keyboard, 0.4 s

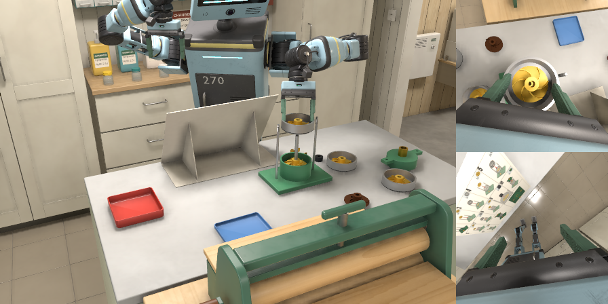R -233 396 1589, 0 100 0, -98 0 18, 110. L 225 560 1357, -3 87 -50, -100 -1 4, 83. Base. Camera 794, -1 45 89, 100 2 0

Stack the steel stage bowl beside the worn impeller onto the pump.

L> f11 z10
